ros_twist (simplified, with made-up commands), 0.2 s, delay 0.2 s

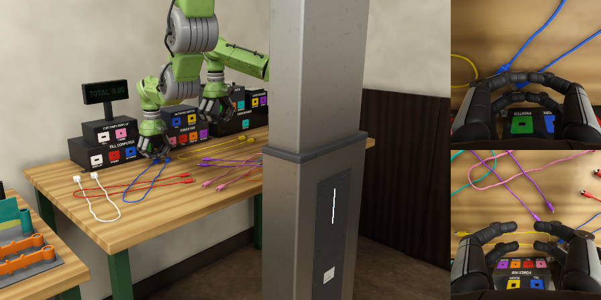R 382 -100 141, 0 0 -100, 0 100 0, 23, tips 18 -20 131, 18 20 130, -18 20 130, -18 -20 130. L 517 83 19, 1 0 -100, 7 100 0, 0, tips 18 8 128, 18 -5 128, -18 -6 127, -18 6 128. Base. Camera -659 762 477, 72 -62 -31, -66 -75 -2

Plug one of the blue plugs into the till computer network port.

right_twist: {linear: {x: 0.000, y: 0.000, z: 0.000}, angular: {x: 0.00, y: 0.00, z: 0.00}}
right_gripper: {position: 0.023}
right_thumb: {thumb_x: 0.000, thumb_y: 0.000, thumb_z: 0.000}
right_index: {index_x: 0.000, index_y: 0.000, index_z: 0.000}
right_middle: {middle_x: 0.000, middle_y: 0.000, middle_z: 0.000}
right_ring: {ring_x: 0.000, ring_y: 0.000, ring_z: 0.000}
left_twist: {linear: {x: -0.030, y: 0.023, z: 0.019}, angular: {x: -0.04, y: 0.02, z: -1.29}}
left_gripper: {position: 0.025}
left_thumb: {thumb_x: 0.000, thumb_y: 0.019, thumb_z: 0.002}
left_index: {index_x: 0.000, index_y: -0.021, index_z: 0.003}
left_middle: {middle_x: 0.000, middle_y: -0.019, middle_z: 0.004}
left_ring: {ring_x: 0.000, ring_y: 0.019, ring_z: 0.002}
cmd_vel: {linear: {x: 0.000, y: 0.000}, angular: {z: 0.00}}
